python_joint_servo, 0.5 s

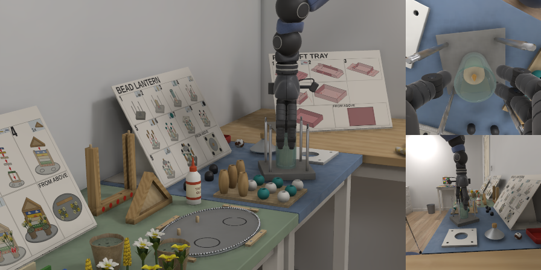R joints -14 118 -9 121 -55 12 43, 518 -617 104, 0 1 -100, 12 99 1, 64, tips 0 -44 176, 15 43 178, -15 42 178. Torso joints 643. Base. Camera 729 1198 538, 1 -97 -23, -100 -1 -2
arm.servo_j([-0.241, 2.064, -0.160, 2.105, -0.961, 0.212, 0.745])
arm.gripper.move(0.064)
arm.move_thumb(0.000, -0.044, 0.176)
arm.move_index(0.015, 0.043, 0.178)
arm.move_middle(-0.015, 0.042, 0.178)
torso.move(0.643)
base.move(0.000, 0.000, 0.000)

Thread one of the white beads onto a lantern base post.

arm.servo_j([-0.189, 2.092, -0.165, 2.114, -0.988, 0.251, 0.750])
arm.gripper.move(0.065)
arm.move_middle(-0.015, 0.043, 0.178)
